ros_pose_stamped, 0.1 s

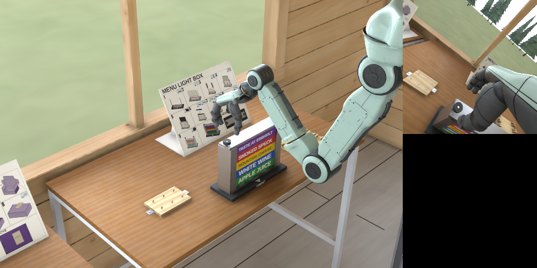R 554 -260 300, 0 0 -100, 83 -55 0, 69, tips 19 12 148, 31 100 150, 8 101 150, -13 48 79. Base. Camera 225 1484 1344, 20 -83 -52, -97 -23 -1
pose: {position: {x: 0.5540, y: -0.2595, z: 0.2999}, orientation: {x: 0.881, y: 0.473, z: 0.000, w: 0.002}}
gripper: {position: 0.0692}
thumb: {thumb_x: 0.0193, thumb_y: 0.0123, thumb_z: 0.1484}
index: {index_x: 0.0309, index_y: 0.1004, index_z: 0.1496}
middle: {middle_x: 0.0080, middle_y: 0.1009, middle_z: 0.1499}
ring: {ring_x: -0.0134, ring_y: 0.0484, ring_z: 0.0792}
base: {forward: 0.0000, left: 0.0000, turn_left: 0.000}

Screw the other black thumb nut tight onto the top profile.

pose: {position: {x: 0.5539, y: -0.2596, z: 0.3378}, orientation: {x: 0.881, y: 0.473, z: -0.001, w: -0.001}}
gripper: {position: 0.0699}
thumb: {thumb_x: 0.0194, thumb_y: 0.0119, thumb_z: 0.1484}
index: {index_x: 0.0309, index_y: 0.1007, index_z: 0.1496}
middle: {middle_x: 0.0081, middle_y: 0.1007, middle_z: 0.1499}
ring: {ring_x: -0.0135, ring_y: 0.0487, ring_z: 0.0793}
